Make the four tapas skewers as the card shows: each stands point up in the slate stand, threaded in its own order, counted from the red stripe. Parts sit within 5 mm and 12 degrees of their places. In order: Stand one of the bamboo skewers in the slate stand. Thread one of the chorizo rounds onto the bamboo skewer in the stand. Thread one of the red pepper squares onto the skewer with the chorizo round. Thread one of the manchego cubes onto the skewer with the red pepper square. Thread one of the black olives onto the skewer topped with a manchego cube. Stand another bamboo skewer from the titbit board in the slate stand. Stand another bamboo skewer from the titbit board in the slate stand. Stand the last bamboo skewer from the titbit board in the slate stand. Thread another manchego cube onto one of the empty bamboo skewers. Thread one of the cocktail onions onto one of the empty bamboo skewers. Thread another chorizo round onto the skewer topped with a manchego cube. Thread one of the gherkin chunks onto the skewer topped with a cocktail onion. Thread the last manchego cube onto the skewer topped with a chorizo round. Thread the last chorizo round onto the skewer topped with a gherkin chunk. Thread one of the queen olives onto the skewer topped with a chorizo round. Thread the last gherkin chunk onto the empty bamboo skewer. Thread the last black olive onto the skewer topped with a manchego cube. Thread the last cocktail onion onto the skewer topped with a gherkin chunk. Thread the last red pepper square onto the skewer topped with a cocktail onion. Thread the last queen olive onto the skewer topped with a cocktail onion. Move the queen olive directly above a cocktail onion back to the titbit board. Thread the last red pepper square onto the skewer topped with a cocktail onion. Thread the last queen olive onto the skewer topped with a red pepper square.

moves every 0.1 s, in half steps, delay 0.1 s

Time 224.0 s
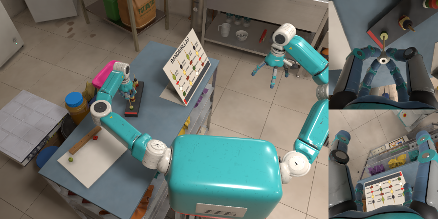C551 R616715476500600499401500511126t500427623i572500623m500572623r428500623e660694429 L439786510500600500496500600017t500516622i515500622m500485622r485500622e424732439

L500538500
L500546500
L502548501
L502546501t500495498i492500497m500508497r508500497
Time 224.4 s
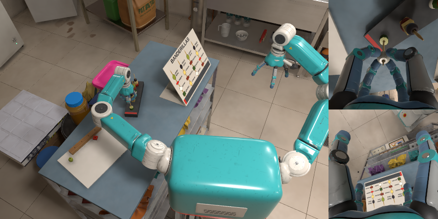C551 R616715476500600499401500511126t500427623i572500623m500572623r428500623e660694429 L439795511500600500496500600017t500516622i515500622m500485622r485500622e424736440

L501546498t500501500i499500500m500501500r501500500
L500536500t500502500i501500500m500499500r499500500
L500520500t500503500i503500500m500497500r497500500
L501506498i502500499m500498499r498500499
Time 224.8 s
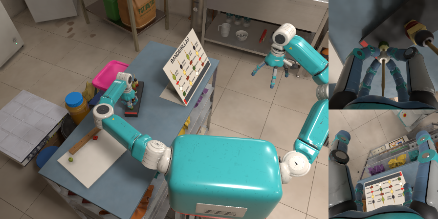C551 R616715476500600499401500511126t500427623i572500623m500572623r428500623e660694429 L439804511500600500496500600022t500518623i517500623m500483623r483500623e425739441

Lt500501500
L501496498i502500500m500498500r499500500
Lt500501500m500498500r498500500
Li502500501m500498501r498500501
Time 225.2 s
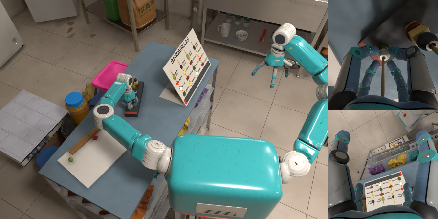C551 R616715476500600499401500511126t500427623i572500623m500572623r428500623e660694429 L439805511500600500496500600025t500519623i519500623m500481623r481500622e425740441

L501484498
L501462498
L499432498t500501501m500499500
L499404498
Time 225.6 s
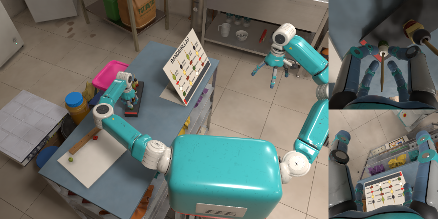C551 R616715476500600499401500511126t500427623i572500623m500572623r428500623e660694429 L439797511500600501496499600027t500520623i520500623m500480623r479500623e425737440

L492398490
L476410473
L456444454498498499500t500504500i504500500m500496500r496500500
L436486436
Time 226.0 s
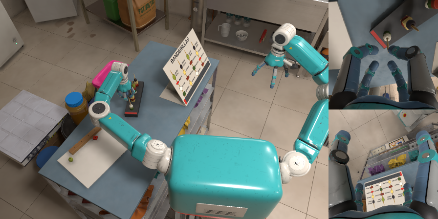C551 R616715476500600499401500511126t500427623i572500623m500572623r428500623e660694429 L434780506500600500495500600030t500522623i521500623m500479623r479500623e421729434

L425518425500496500500t500506500i507500500m500493500r493500500
L423532422
L425534423500498500500t500506500i507500500m500493500r493500500
L425536425500498500500t500505500i506500500
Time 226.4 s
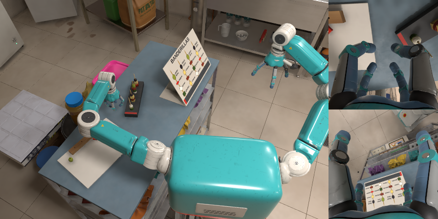C551 R616715476500600499401500511126t500427623i572500623m500572623r428500623e660694429 L416787488500600500493500600045t500529624i529500623m500471623r471500623e413725418

L425536425500496500500t500506500i507500500m500494500r493500500
L425538425t500505500m500495500
L426538425500498500500
L428540428500498500500i502500500
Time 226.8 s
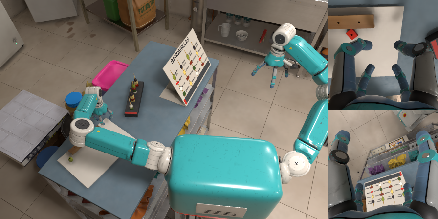C551 R616715476500600499401500511126t500427623i572500623m500572623r428500623e660694429 L400796471500600500491500600056t500535624i534500623m500466623r466500623e410720405

L438542438500496500500
L451544450
L467538467
L484530481
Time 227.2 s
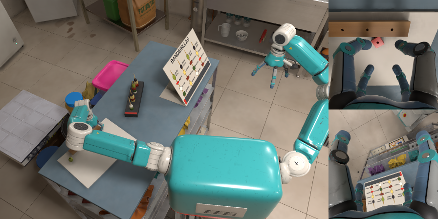C551 R616715476500600499401500511126t500427623i572500623m500572623r428500623e660694429 L391804462500600500489500599057t500535624i535500623m500465623r465500623e410719400

L494518492
L499506498
hold
hold
